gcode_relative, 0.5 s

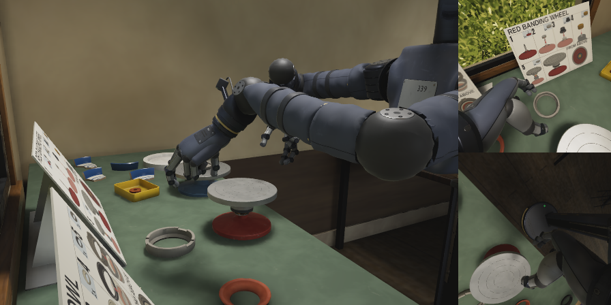R 398 -178 185, 49 47 -74, -73 -26 -64, 75, tips 15 2 124, 23 92 125, 6 92 125, -10 41 64, -21 39 59. L 624 9 184, 3 -42 -91, -96 -26 8, 75, tips 15 -1 124, 24 -92 125, 6 -91 125, -10 -41 64, -22 -40 58. Base. Camera 644 800 434, -12 -96 -24, -99 12 0

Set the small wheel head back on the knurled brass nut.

T1 G91 G1 X-12.8 Y-18.0 Z28.4 A7.8 B10.6 C-4.9 S75.3
T1 M100 (ring) 0.0 -0.9 1.6
T2 G91 G1 X4.1 Y6.4 Z28.4 A8.1 B-31.7 C0.5 S75.4
T2 M100 (ring) 0.0 -0.1 1.6
T2 M100 (little) 0.3 0.0 1.5
